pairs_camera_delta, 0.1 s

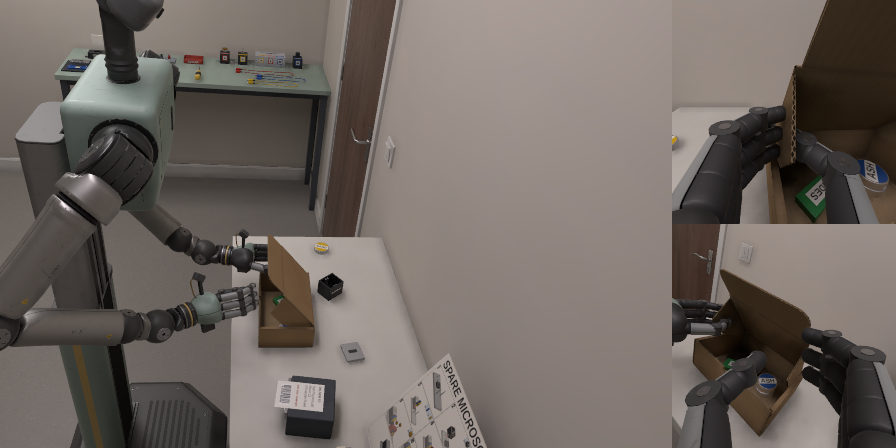R -230 177 1373, 78 -25 58, 62 11 -78, 36, tips 0 -28 145, 23 26 147, 0 26 146, -23 26 147. L -163 115 1607, 99 13 0, -7 56 -82, 0, tips 0 8 145, 23 -6 145, 0 -7 146, -23 -9 146. Base. Camera 1158, 12 -81 -58

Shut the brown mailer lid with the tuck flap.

R: position x=+0 y=-28 z=-5 rotation rx=-5.8 ry=-2.6 rz=-6.3 grip=-1 thumb thumb_x=+0 thumb_y=+1 thumb_z=+0 index index_x=+0 index_y=+1 index_z=+0 middle middle_x=+0 middle_y=+1 middle_z=+0 ring ring_x=+0 ring_y=+0 ring_z=+0 | L: position x=+0 y=+2 z=+0 rotation rx=+0.3 ry=+0.0 rz=+0.4 grip=+1 thumb thumb_x=+0 thumb_y=-22 thumb_z=-13 index index_x=+0 index_y=+17 index_z=-8 middle middle_x=+0 middle_y=+13 middle_z=-6 ring ring_x=+0 ring_y=+5 ring_z=-2 | base forward=+0 left=+0 turn_left=+0.0
